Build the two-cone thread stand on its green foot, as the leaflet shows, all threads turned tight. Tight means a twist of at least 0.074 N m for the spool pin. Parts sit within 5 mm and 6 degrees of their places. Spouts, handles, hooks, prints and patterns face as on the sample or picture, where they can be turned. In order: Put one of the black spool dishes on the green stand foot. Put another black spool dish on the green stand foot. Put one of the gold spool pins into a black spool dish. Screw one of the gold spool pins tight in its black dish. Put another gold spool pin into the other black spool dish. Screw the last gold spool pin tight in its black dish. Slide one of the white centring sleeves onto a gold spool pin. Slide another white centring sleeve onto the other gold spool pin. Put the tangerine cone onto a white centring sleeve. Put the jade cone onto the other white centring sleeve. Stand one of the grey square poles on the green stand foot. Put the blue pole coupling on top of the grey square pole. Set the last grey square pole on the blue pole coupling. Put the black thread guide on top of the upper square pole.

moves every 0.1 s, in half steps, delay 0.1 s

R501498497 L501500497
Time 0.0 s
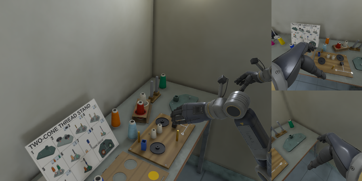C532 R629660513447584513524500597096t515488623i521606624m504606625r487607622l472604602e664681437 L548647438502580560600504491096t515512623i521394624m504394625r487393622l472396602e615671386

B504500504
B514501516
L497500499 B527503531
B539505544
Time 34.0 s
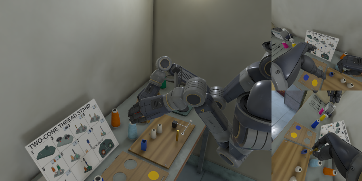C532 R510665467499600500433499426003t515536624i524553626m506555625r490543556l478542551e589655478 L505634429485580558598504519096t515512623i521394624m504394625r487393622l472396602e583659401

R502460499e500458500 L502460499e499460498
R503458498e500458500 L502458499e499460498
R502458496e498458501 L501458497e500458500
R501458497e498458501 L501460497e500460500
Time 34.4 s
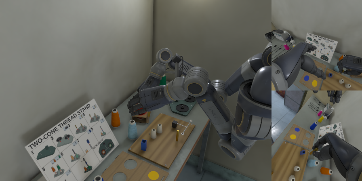C532 R510656467499600500433499426003t515536624i524553626m506555625r490543556l478542551e589646478 L505625430485580558598504519096t515512623i521394624m504394625r487393622l472396602e583650401

R502458499e498458501 L502460499e500460500
R502458499e498458501 L503458498e498460501
R502458499e498458501 L503458498e498460501
R502458499t504511497i498491496e498458501 L502458499e498460501
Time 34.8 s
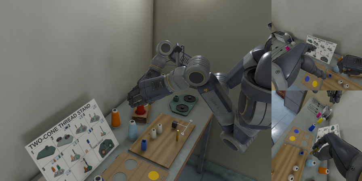C532 R510648467500600500433499426003t515536624i524553626m506555625r490543556l478542551e589637478 L505616429485580558598504519096t515512623i521394624m504394625r487393622l472396602e583641401

R502460499e498458501 L501460497e500460500
R501464497e500460500 L501464497e501464495
R502472496e503464498 L503474498e503472482
R503484498t503512496i497492497m500497498e503478498 L503486498e501484486
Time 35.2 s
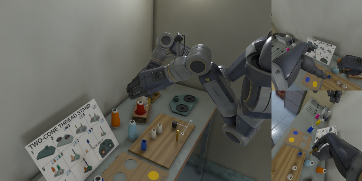C532 R510639467499600499433499426003t515535625i524551625m506554625r490543556l478542551e590629478 L505608430485580559598504519096t515512623i521394624m504394625r487393622l472396602e583633401

hold
hold
hold
hold
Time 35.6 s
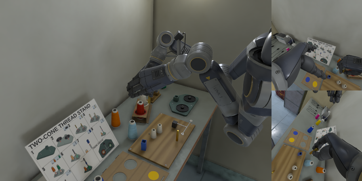C532 R510639467500600500433499426003t515535624i524552626m506555625r490543556l478542551e590626477 L505607429485580558598504519096t515512623i521394624m504394625r487393622l472396602e583631398

hold
B501496500
B502486500
B503473500
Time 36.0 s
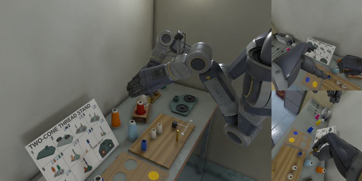C532 R510638468500600500433500426003t515535624i524552626m506555625r490543556l478542551e590626478 L505607430486580559598504519096t515512623i521394624m504394625r487393622l472396602e584631399

B504461500
B505452500
B506446500
B507444500
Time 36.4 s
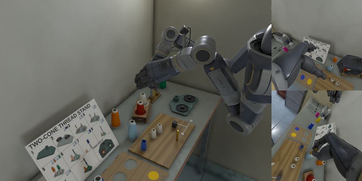C532 R520638488499600499433499426003t515535624i524552626m506555625r490543556l478542551e600626498 L515607450486580558598504519096t515512623i521394624m504394625r487393622l472396602e593631418

B506446500
R498498492 B505451500
B505459500
B504470500
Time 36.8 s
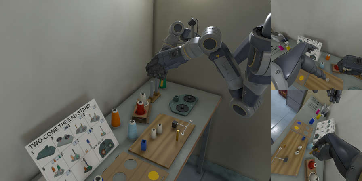C532 R529639506499600499433499426003t515535624i524552626m506555625r490543556l478542551e608626513 L524607468485580558598504519096t515512623i521394624m504394625r487393622l472396602e601631434

B502483500
hold
R497498490502500499500
hold
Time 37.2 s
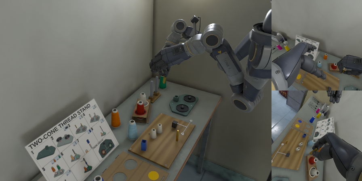C532 R532639511499600499433499426003t515535624i524552626m506555625r490543556l478542551e611626521 L526607474485580558598504519096t515512623i521394624m504394625r487393622l472396602e605631442

Rt502511497m500497500
R506498506
hold
hold
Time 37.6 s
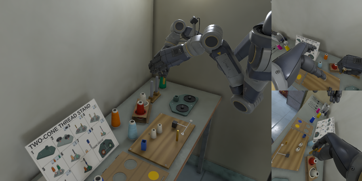C532 R531639510500600500433500426003t515535625i524552626m506555626r490543556l478542551e611626521 L526607473485580559598504519096t515512623i521394624m504394625r487393622l472396602e605631442

hold
hold
R515504510500498500500
R533514529497496499500
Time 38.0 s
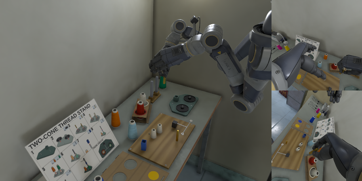C532 R532639511500600500433500426003t515535625i524552626m506555626r490543556l478542551e611626521 L526607473485580558598504519096t515512623i521394624m504394625r487393622l472396602e605631442

R548536546496494498500
R554560554496492498500
R554572554494492497500t503511497m499496498
R552574551494494497500
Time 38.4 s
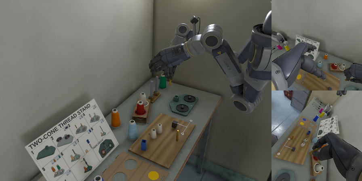C532 R542649521501600497437498423003t515535625i524552626m506555626r490543556l478542551e618630522 L526607473485580558598504519096t515512623i521394624m504394625r487393622l472396602e605631442

R549576548496494498500
R548578546498492497500
R548580546498492497500
R548580546496494498500
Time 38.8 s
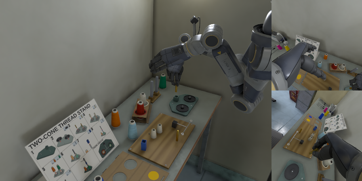C532 R552666532504600493441497419003t515535625i524552626m506554625r490543556l478542551e626633521 L526607473485580558598504519096t515512623i521394624m504394625r487393622l472396602e605631442

R547582545496494498500
R545582541498494497500
R540576537499494498500
R531568530499496498500
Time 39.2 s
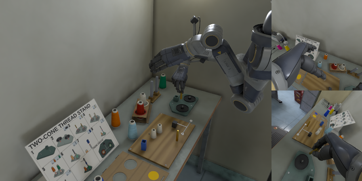C532 R562684542506599490445495417003t515535625i524552626m506554625r490543556l478542551e629633523 L526607473485580558598504519096t515512623i521394624m504394625r487393622l472396602e605631442

R520554519
R510538510500498500500
R506518503
hold
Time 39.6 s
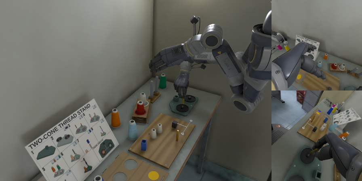C532 R566696546507599489446494416003t515535625i524552626m506554625r490543556l478542551e629632526 L526607473485580558598504519096t515512623i521394624m504394625r487393622l472396602e605631442

hold
hold
hold
R500504496503500501500
R500512496505500504500
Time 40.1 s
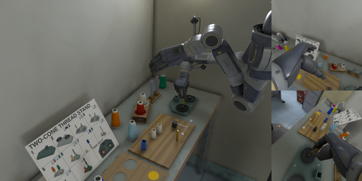C532 R566696546507599489446495416003t515535625i524552626m506554625r490543556l478542551e629632526 L526607473485580558598504519096t515512623i521394624m504394625r487393622l472396602e605631442

R501518497
R501518497
R499514498501500502500
R501510497
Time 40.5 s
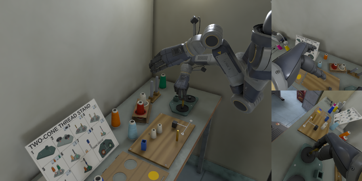C532 R566699546505599491446495416003t515535625i524552626m506554625r490543556l478542551e629632525 L526607473485580558598504519096t515512623i521394624m504394625r487393622l472396602e605631442

R501504497
Rt502512496m500499499
hold
hold
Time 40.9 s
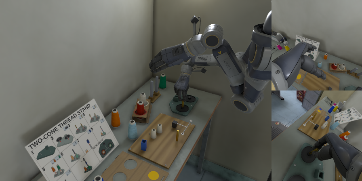C532 R566701546504600492446495416003t515535625i524552625m506554625r490543556l478542551e629632525 L526607473485580558598504519096t515512623i521394624m504394625r487393622l472396602e605631442

R501502497500528500500t503517494i497489496m500496498r500500501l500500501
R501502497502560499500t503521492i497488494m500494497
R501502497502586499500
R501502497500602500500i497488494r500500499l501500500
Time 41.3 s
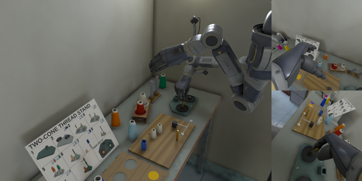C532 R566701546503600491424496435002t515535624i524551625m506553625r490543556l478542551e633636520 L526607473485580558598504519096t515512623i521394624m504394625r487393622l472396602e605631442

R501502497500612500500i496489495
R501502497500612500500
R501500497501598502500
R501500497501584502500
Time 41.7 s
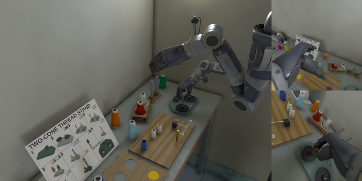C532 R566701546496600492400496509002t514536624i523552625m506554625r490543556l478542551e646642498 L526607473485580558598504519096t515512623i521394624m504394625r487393622l472396602e605631442

R501502497500576500500
R501502497500570500500
R501500497500566500500t505520493i497487494
R501500497500564500500
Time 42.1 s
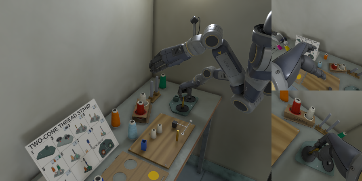C532 R566701546492600496420496560002t514536624i523552625m506554625r490543556l478542551e653642488 L526607473485580558598504519096t515512623i521394624m504394625r487393622l472396602e605631442

R501502497500562500500
R501502497500564500500
R501502497500566500500
R501502497501570502500
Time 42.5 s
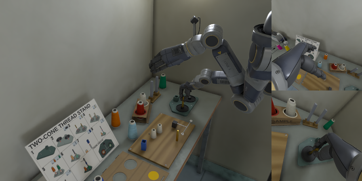C532 R566701546492600500456496590001t514536624i523552625m506554625r490543556l478542551e654642489 L526607473485580558598504519096t515512623i521394624m504394625r487393622l472396602e605631442

R501502497501582502500
R501502497500596500500
R501502497500606500500
R501502497500610500500
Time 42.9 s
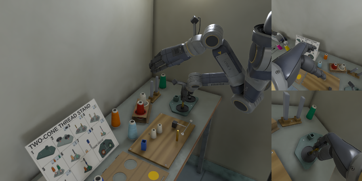C532 R566701546493600507529495596001t514536624i523552625m506554625r490543556l478542551e639641502 L526607473485580558598504519096t515512623i521394624m504394625r487393622l472396602e605631442

R502502499500612500500
R502502499498612501500
R502502499498606501500
R501502497497596499500
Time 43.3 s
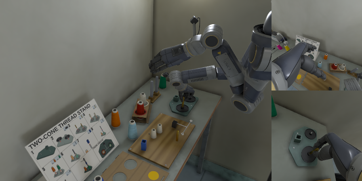C532 R566701546499600510585496553002t514536624i523551625m506554625r490543556l478542551e620635507 L526607473485580559598504519096t515512623i521394624m504394625r487393622l472396602e605631442

R501500497499576498500
R501500495500552500500
R501500495498528501500
R504500495498512501500
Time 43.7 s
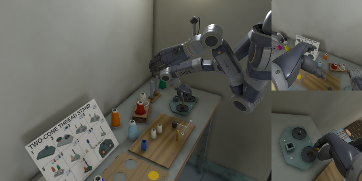C532 R566701546504600509600495507001t514537624i523552625m506555625r490543556l478542551e603624512 L526607473485580558598504519096t515512623i521394624m504394625r487393622l472396602e605631442

hold
hold
Rt505516494i497488495
Rt502507498i499495498m500497499
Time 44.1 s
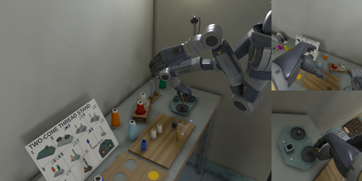C532 R566701546504600508600496504002t514537624i524552625m506554625r490543556l478542551e602623512 L526607473485580558598504519096t515512623i521394624m504394625r487393622l472396602e605631442

Rt500499500i500501500m500501500
R502502496t500498500i500502500m500502500
Rt500497500i500503500m500504500
Rt500496500i500504500m500505500
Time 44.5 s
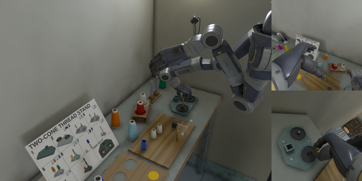C532 R566701546504600508600496504005t514534624i524554625m506556625r490543556l478542551e602623512 L526607473485580558598504519096t515512623i521394624m504394625r487393622l472396602e605631442

Rt500491500i500514500m500512500r500498504l500498502
R502498496t500493500i500515499m500509500r500499503l500499503
Ri499510500r500498507l501498505
Ri500502500r500499505l500499504
